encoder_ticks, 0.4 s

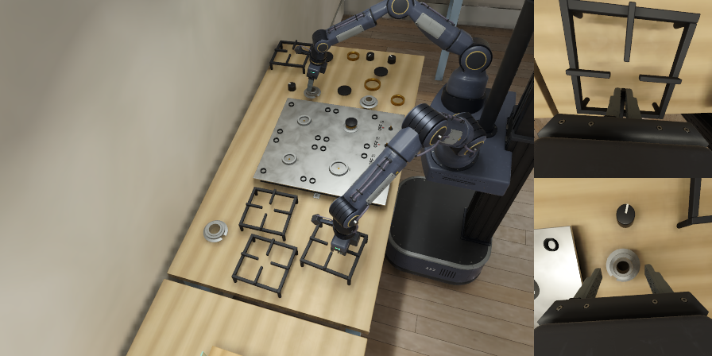R joints -4 62 9 57 -35 56 23, 675 -123 889, 21 0 -98, 3 -100 0, 74. L joints 45 31 -15 75 -5 58 -60, 337 635 911, -1 0 -100, -10 -99 0, 8. Torso joints 519. Base. Camera 201 1274 2180, 30 -53 -80, -93 -35 -12
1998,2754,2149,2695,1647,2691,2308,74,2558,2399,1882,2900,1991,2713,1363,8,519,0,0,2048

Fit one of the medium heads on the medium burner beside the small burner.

1998,2754,2149,2695,1647,2690,2308,74,2418,2269,1872,3072,1931,2697,1515,0,520,0,0,2048
